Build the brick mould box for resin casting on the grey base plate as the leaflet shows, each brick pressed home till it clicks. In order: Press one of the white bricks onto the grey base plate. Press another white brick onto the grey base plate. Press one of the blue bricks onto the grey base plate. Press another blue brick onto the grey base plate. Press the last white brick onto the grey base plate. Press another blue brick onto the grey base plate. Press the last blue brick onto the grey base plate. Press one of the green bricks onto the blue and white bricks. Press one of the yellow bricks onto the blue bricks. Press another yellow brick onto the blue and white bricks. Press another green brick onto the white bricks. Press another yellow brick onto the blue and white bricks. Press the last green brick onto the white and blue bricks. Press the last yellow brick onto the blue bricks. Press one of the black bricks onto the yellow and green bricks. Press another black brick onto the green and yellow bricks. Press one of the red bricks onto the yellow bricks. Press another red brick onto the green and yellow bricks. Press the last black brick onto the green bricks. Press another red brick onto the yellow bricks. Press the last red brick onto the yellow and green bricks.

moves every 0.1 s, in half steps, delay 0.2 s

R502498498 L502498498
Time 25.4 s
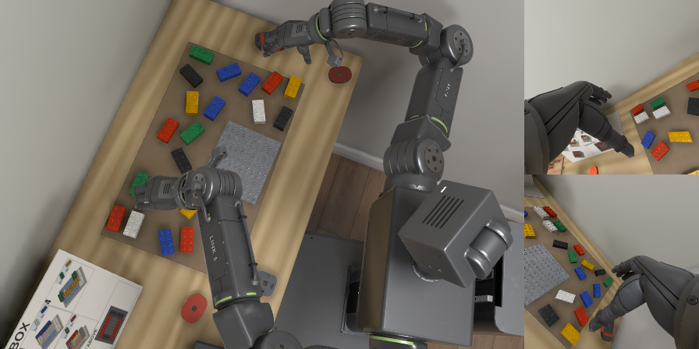C573 R539763396500600500402500518081t513490603i518589604m503590605r489590602l476588586e629752398 L476752310500600500598500483081t513510603i518411604m503410605r489410602l476412586e520699232

hold
R500500496
R498504494498500502500
R496510494496502502500e498512500
R494516492492502504500e498520498
R490522490490502504500e492526500
R485526485488502505500e494530498
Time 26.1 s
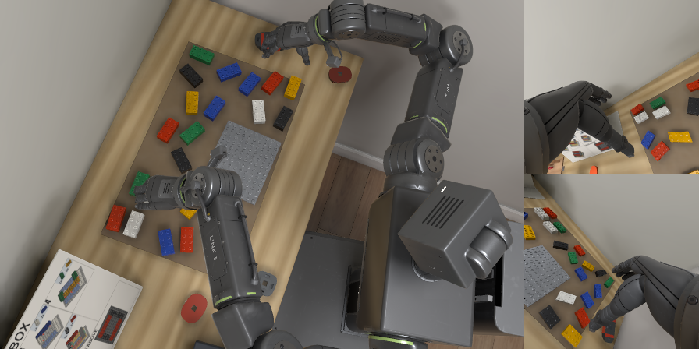C573 R538764396499600498402500518081t513490603i518589604m503590605r489590602l476588586e629752398 L476752310500600500598500483081t513510603i518411604m503410605r489410602l476412586e520699233

R481530481486500507500e488536497 L502500496
R475534475484500509500e486542495
R470538467482498509500e480544497
R462540458480498509500e474548497
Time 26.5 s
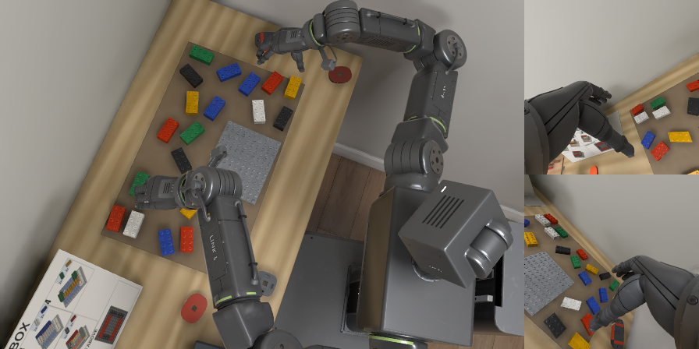C573 R535769394496600491402498519081t513490603i518589604m503590605r489590602l476588586e628757398 L476752310500600500598500483081t513510603i518411604m503410605r489410602l476412586e520698233

R456540448478496509500e466550496
R449538438475492511500e458554496
R442536423475490511500e450554496
R434532411475486513500e440554495
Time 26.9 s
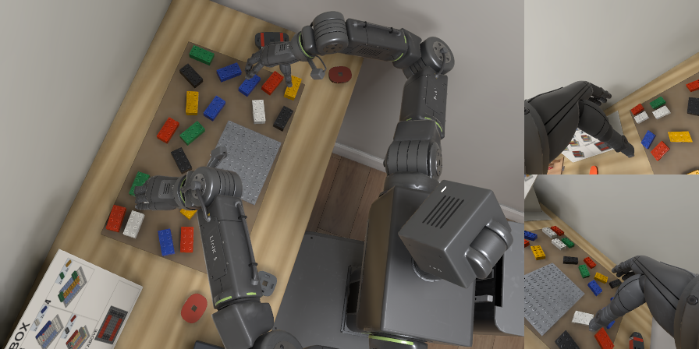C573 R528776386492597479402496518081t513490603i518589604m503590605r489590602l476588586e624765397 L476752310500600500598500483081t513510603i518411604m503410605r489410602l476412586e520699232

R431526395475482513500e430554493
R427518382475478513500e420548492
R428510368477476513500e410540492
R431502357481472513500
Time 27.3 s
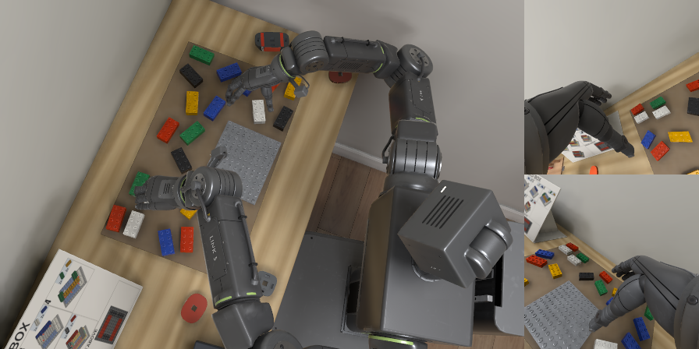C573 R517781371488593464401491510081t513490603i518589604m503590605r489590602l476588586e614773396 L476752310500600500598500483081t513510603i518411604m503410605r489410602l476412586e520699232

R437496347485468513500e396520491
R447490341489466512500e392508491
R457486340493464512500e390494489
R469486340498464510500e390482489
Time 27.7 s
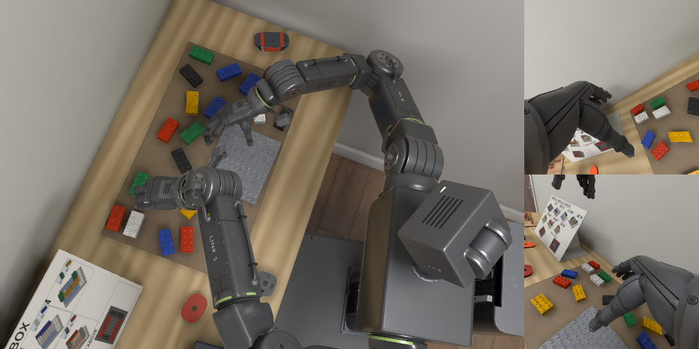C573 R506782347489588453401485495081t513490603i518589604m503590605r489590602l476588586e599779395 L476752310500600500598500483081t513510603i518411604m503410605r489410602l476412586e520699232

R481488345502462510500e394468489
R493494354508464508500e398454489
R504500368512464507500e404440490
R511508384518468507500e410432488
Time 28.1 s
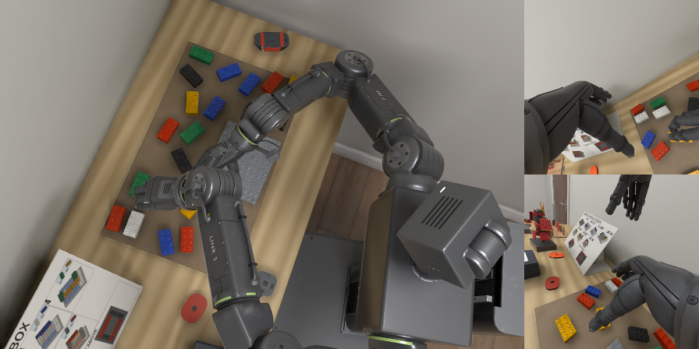C573 R501780321495587451405480474081t513490603i518589604m503590605r489590602l476588586e580777393 L476752310500600500598500483081t513510603i518411604m503410605r489410602l476412586e520699233

R517516403520470505500e420426488
R520522423524474505500e431420487
R521528443526476503500e441414487
R518532463528480503500e451412488
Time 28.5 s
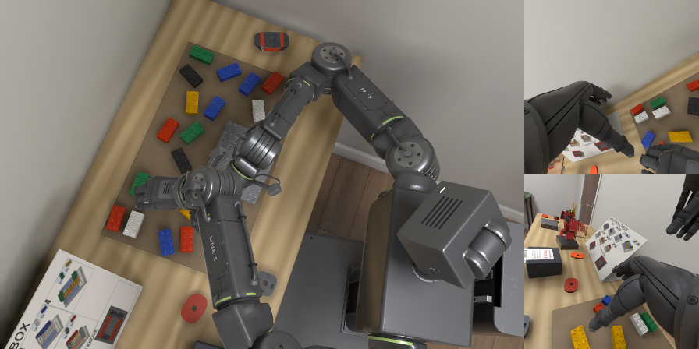C573 R502782302501592460413481455081t513490603i518589604m503590605r489590602l476588586e565766391 L476752310500600500598500483081t513510603i518411604m503410605r489410602l476412586e520699233

R515536481530484503500e459412486
R512536495530488503500e469418489
R510534508528492503500e476420489 Le498504502
R507530518526494503500e484424489
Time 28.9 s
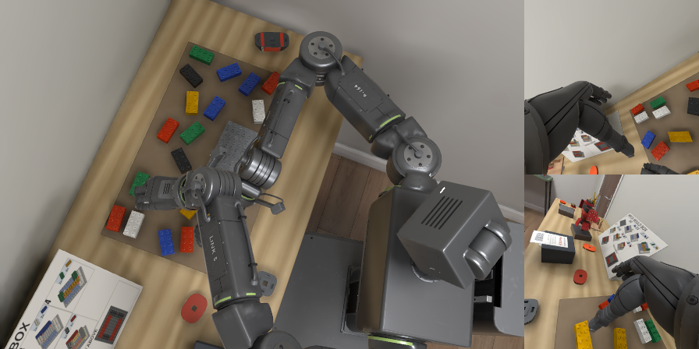C573 R505788296502597475419487443081t513490603i518589604m503590605r489590602l476588586e556752389 L476752310500600500598500483081t513510603i518411604m503410605r489410602l476412586e520698233

R505526526524496503500e490430490
R503520528522498501500e494438492
R501516528520500501500e496448492
R501512524516500501500e496458490
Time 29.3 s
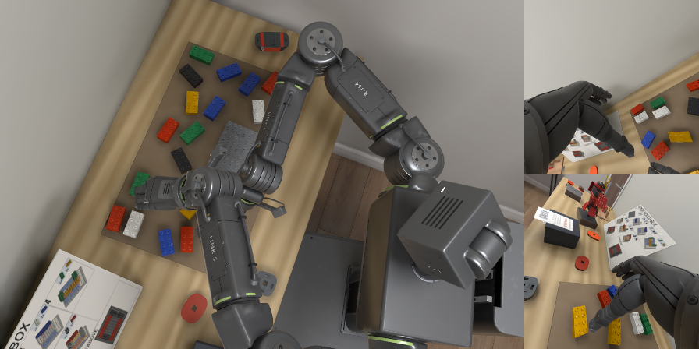C573 R506793300501599490421494439081t513490603i518589604m503590605r489590602l476588586e553739387 L476752310500600500598500483081t513510603i518411604m503410605r489410602l476412586e520698233

R501508520512500501500e498470492
R501506514508500500500e500478496
hold
hold
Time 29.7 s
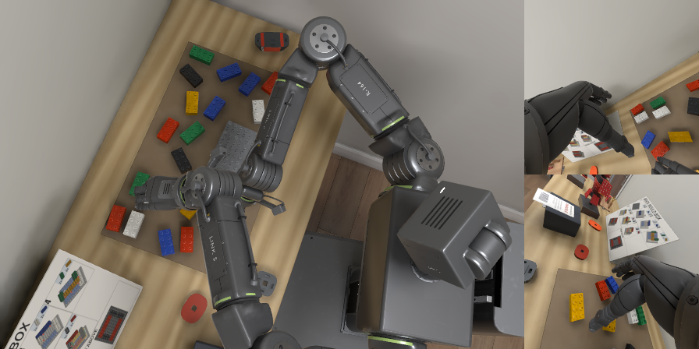C573 R506796305500600498421499438081t513490603i518589604m503590605r489590602l476588586e553731386 L476752310500600500598500483081t513510603i518411604m503410605r489410602l476412586e520699233

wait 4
R502498496
hold
hold
R502502498 L502502498
R502516498e498518498 L502516498e498520502
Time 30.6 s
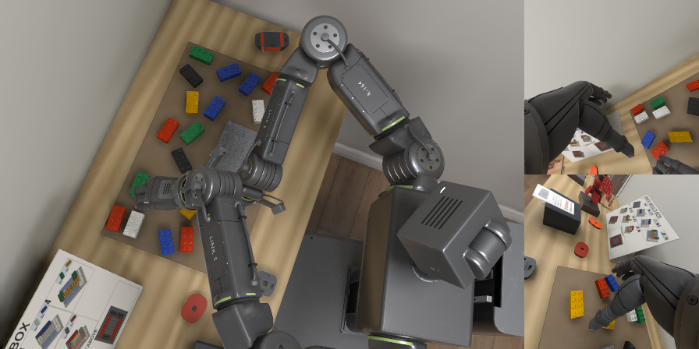C573 R505796305500600500421500438081t513490603i518589604m503590605r489590602l476588586e553730386 L476752310500600500598500483081t513510603i518411604m503410605r489410602l476412586e520699233

R502534498e498536498 L502536498e498538502
R502552498e496552498 L502554498e498554502
R502560498e496560498 L500560498e498558502
R502560498e496560498 L502560498e498558500
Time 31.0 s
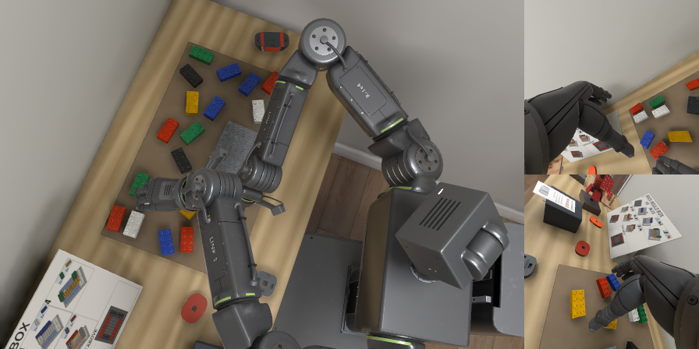C573 R506800305500600500421500438081t513490603i518589604m503590605r489590602l476588586e553732386 L476756310500600500598500483081t513510603i518411604m503410605r489410602l476412586e520701233

R502550498e498552498 L502548496e500554500
R502532498e500538498 L502530496e502544500
hold
L502502498
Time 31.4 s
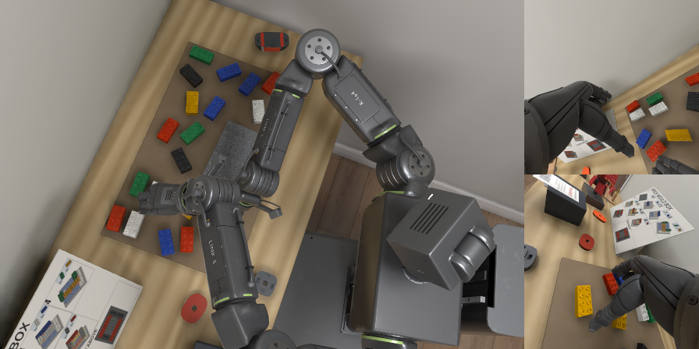C573 R505809305500600500421500438081t513490603i518589604m503590605r489590602l476588586e552742386 L476765310500600500598500483081t513510603i518411604m503410605r489410602l476412586e520710233

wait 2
R502500498
hold
B501500498
B504500491
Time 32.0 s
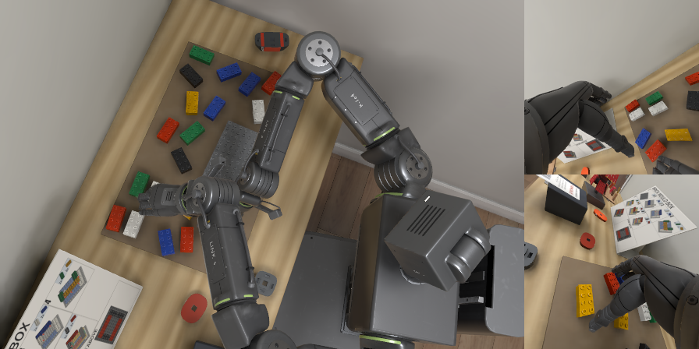C573 R506810305500600499421500438081t513490603i518589604m503590605r489590602l476588586e553744386 L476766310500600500598500483081t513510603i518411604m503410605r489410602l476412586e520713233

B509500478
B515500463
B521500451
B525500441
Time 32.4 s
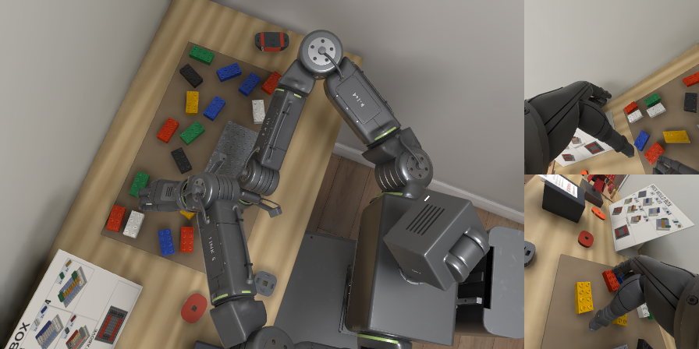C573 R505810308500600500419500441081t513490603i518589604m503590605r489590602l476588586e554744388 L476766314500600500598500480081t513510603i518411604m503410605r489410602l476412586e517713236

B529500432
B531499427
B532499425
B531499425
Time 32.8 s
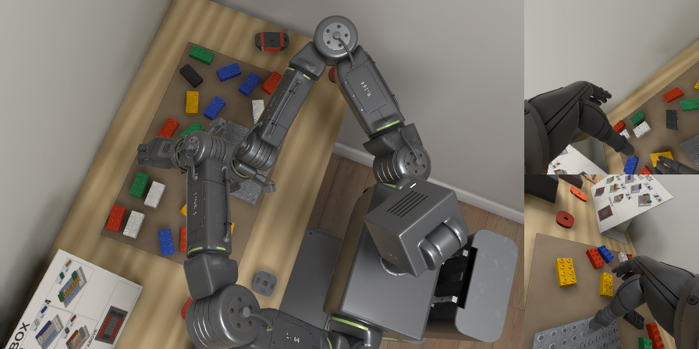C573 R502810327500600500411500455081t513490603i518589604m503590605r489590602l476588586e565744397 L474766338500600500593500464081t513510603i518411604m503410605r489410602l476412586e502713254

B529499428
B527499435
B524500444
R502498496502500500500 B519500455
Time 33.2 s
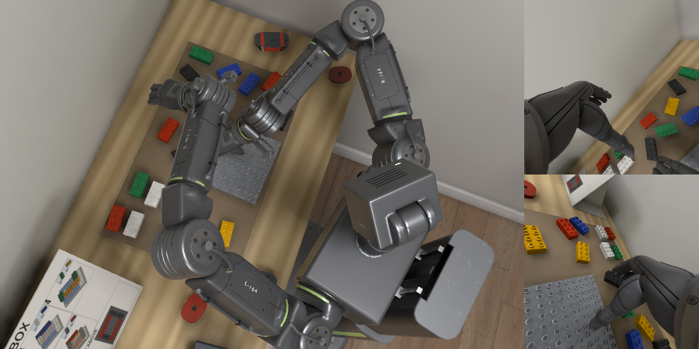C573 R504810353500600499403500476081t513490603i518589604m503590605r489590602l476588586e580744407 L479766369500600500583500444081t513510603i518411604m503410605r489410602l476412586e488713280

B513500467
B507500482
hold
hold
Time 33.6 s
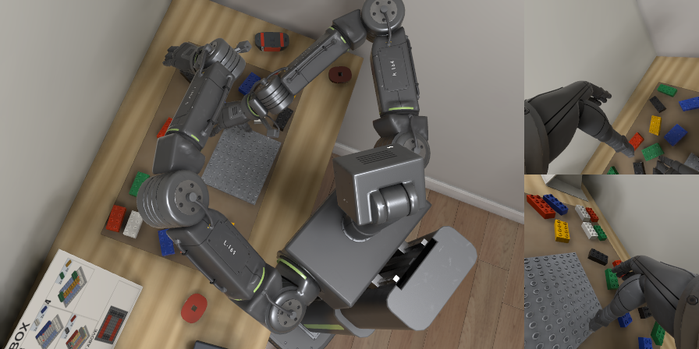C573 R508810368500600500401500490081t513490603i518589604m503590605r489590602l476588586e591744412 L486766388500600499574500433081t513510603i518411604m503410605r489410602l476412586e482713299

hold
hold
hold
L500500498
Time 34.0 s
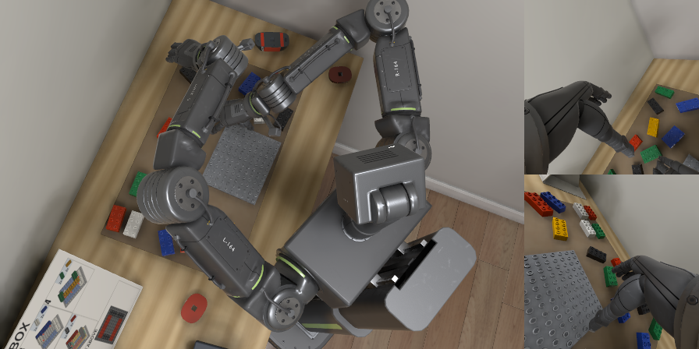C573 R509810369500600500400500490081t513490603i518589604m503590605r489590602l476588586e592744412 L487766389500600500574500432081t513510603i518411604m503410605r489410602l476412586e482713300

hold
hold
hold
hold
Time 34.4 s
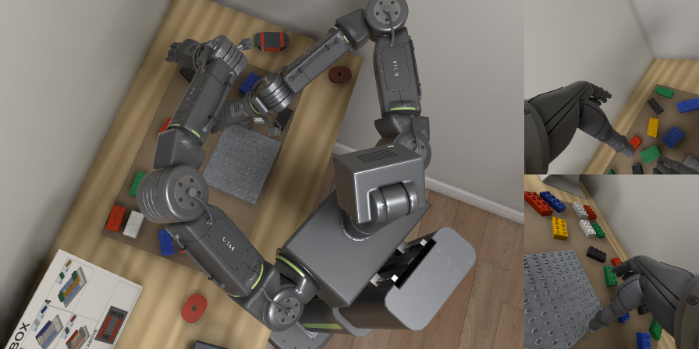C573 R509810369500600500400500490081t513490603i518589604m503590605r489590602l476588586e592744412 L486766389500600500574500432081t513510603i518411604m503410605r489410602l476412586e482713300

hold
Lr500501500
Li501500500r500515501l500505502
Li502500500m501500500r500540492l503528506
Lm502500500r502553468l506550491
Lr502539454l506548467
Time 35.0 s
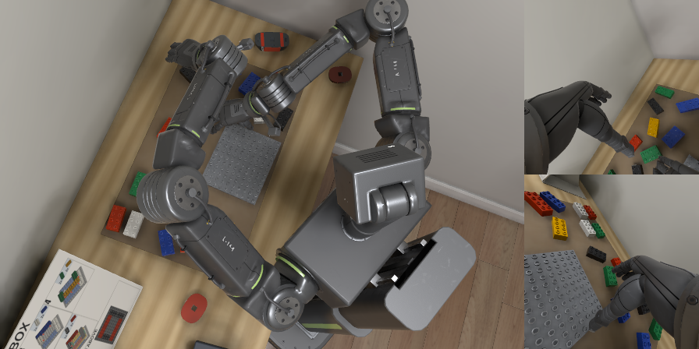C573 R509810369500600500400500490081t513490603i518589604m503590605r489590602l476588586e592744412 L486766389500600500574500432081t513510603i518411604m503410605r489414603l476413586e482713300

Ll502527460
Ll501506474
Ll501499492
Lr500500498l501500498
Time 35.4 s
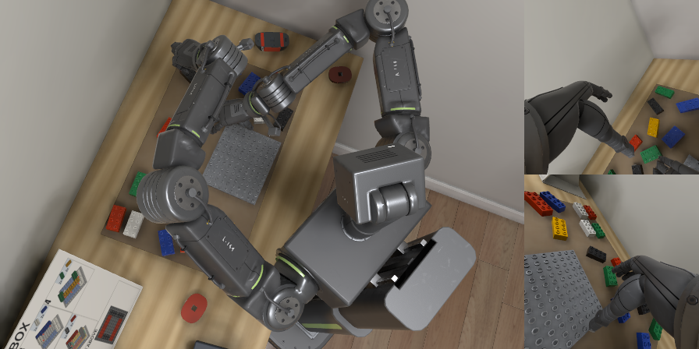C573 R509810369500600500400500490081t513490603i518589604m503590605r489590602l476588586e592744412 L486766389500600500574500432081t513510603i520411604m505410605r491466561l482469561e482713300

Rr500499500
Ri501500500r500485501l500495502 Ll500500498
Ri502500500m501500500r500459492l503472506
Rm502500500r502447467l506450491
Rr502462457l506452467
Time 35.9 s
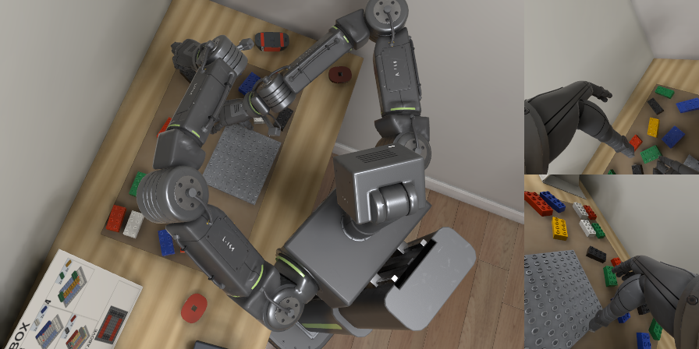C573 R509810369500600500400500490081t513490603i518589604m503590605r489586603l476587586e592744412 L486766389500600500574500432081t513511603i520411604m505410605r491466556l482468551e482713300

Rr502484463l502472461
Rl501495473
Rl500501492
R502498500t500502501i500495501m500498500r500500498l501501496 L500498496500502500500t500498501i500505501m500502500
